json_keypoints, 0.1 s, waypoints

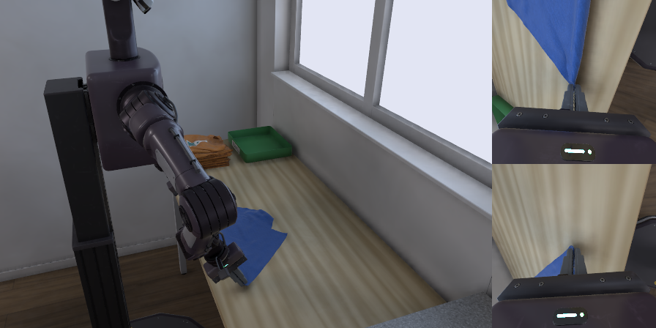R 278 -258 28, 51 2 -86, -86 -3 -51, 3. L 263 244 28, 51 2 -86, -86 -3 -51, 2. Base. Camera -16 -1163 892, 29 84 -45, 94 -33 -1
{"right": {"points": [217.5, -260.2, 131.0, 287.9, -257.9, 33.2, 268.3, -258.5, 21.8]}, "left": {"points": [201.4, 241.4, 131.0, 253.0, 244.1, 22.1, 272.0, 244.7, 33.4]}, "base": [0.0, 0.0, 0.000]}

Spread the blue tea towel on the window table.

{"right": {"points": [212.7, -260.9, 126.8, 284.3, -258.5, 29.8, 263.0, -259.1, 17.2]}, "left": {"points": [199.2, 241.5, 129.2, 250.8, 243.8, 20.4, 268.5, 244.4, 30.7]}, "base": [0.2, -0.5, 0.000]}
